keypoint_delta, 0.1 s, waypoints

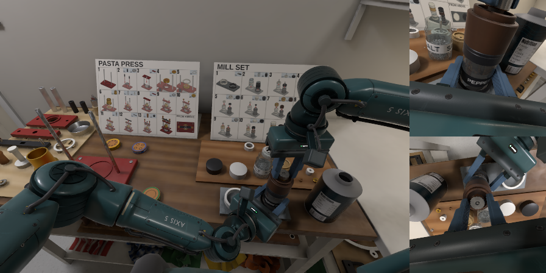R 188 340 276, 0 100 0, -100 0 -2, 31. L 189 438 276, 75 18 64, 65 0 -76, 51. Base. Camera 493, 0 64 77, 100 0 0

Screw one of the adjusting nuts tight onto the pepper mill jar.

R500499500485501535515501466 L500500499494500508506500493 B500499500
